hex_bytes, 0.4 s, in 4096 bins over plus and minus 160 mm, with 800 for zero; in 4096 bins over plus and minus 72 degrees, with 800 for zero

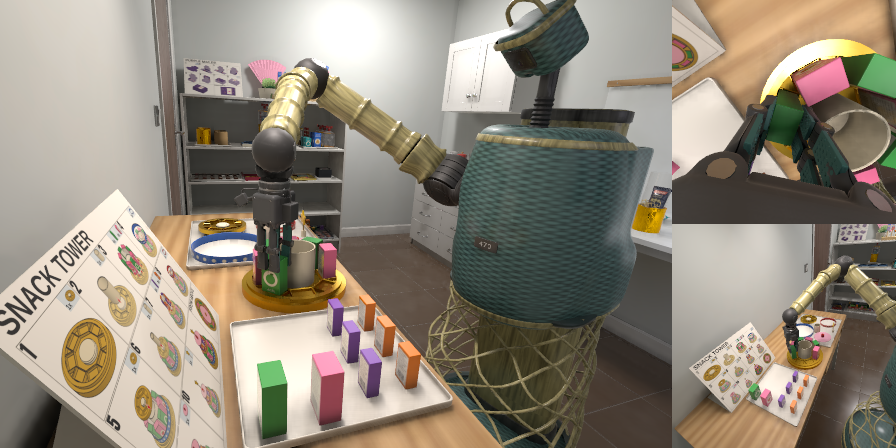R -117 300 723, 0 100 0, 44 0 90, 31. Camera 400, 1 29 96, 100 -5 0

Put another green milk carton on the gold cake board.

7FD808844800800800BE2
